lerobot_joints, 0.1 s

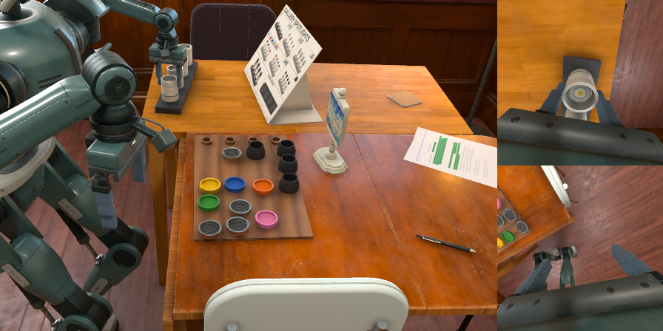R joints 109 67 -83 107 -76 111 -137, 399 -331 319, 1 0 -100, 0 -100 0, 110. L joints 87 126 -103 124 82 -76 -90, 176 519 91, 0 1 -100, -100 -2 0, 54. Torso joints 343. Base. Camera 693 -911 838, -13 80 -58, 98 20 5
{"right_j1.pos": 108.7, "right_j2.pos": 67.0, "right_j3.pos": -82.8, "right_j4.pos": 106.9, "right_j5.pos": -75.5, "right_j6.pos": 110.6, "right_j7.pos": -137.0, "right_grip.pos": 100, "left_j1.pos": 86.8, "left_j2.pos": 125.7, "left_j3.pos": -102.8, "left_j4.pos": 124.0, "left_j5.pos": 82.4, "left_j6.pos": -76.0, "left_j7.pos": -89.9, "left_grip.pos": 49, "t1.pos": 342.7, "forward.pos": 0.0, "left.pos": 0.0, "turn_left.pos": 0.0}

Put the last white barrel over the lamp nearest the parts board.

{"right_j1.pos": 108.9, "right_j2.pos": 66.8, "right_j3.pos": -82.7, "right_j4.pos": 106.7, "right_j5.pos": -75.4, "right_j6.pos": 110.8, "right_j7.pos": -137.0, "right_grip.pos": 100, "left_j1.pos": 85.6, "left_j2.pos": 125.6, "left_j3.pos": -102.5, "left_j4.pos": 124.2, "left_j5.pos": 82.8, "left_j6.pos": -74.9, "left_j7.pos": -119.1, "left_grip.pos": 40, "t1.pos": 340.9, "forward.pos": -0.1, "left.pos": 0.0, "turn_left.pos": 0.0}
